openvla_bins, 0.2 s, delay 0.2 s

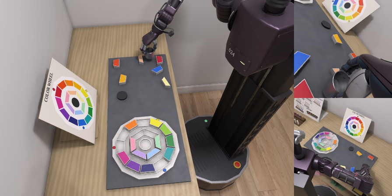R 13 -255 1201, 1 59 81, -90 36 -25, 39, tips 13 12 105, 21 64 106, 5 64 105, -8 33 51, -18 33 46. Base. Camera 893, -2 -59 -81

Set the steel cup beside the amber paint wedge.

113 157 107 128 128 128 77 128 128 128 128 128 128 128 128 128 128 128 128 128 128 128 128 128 128
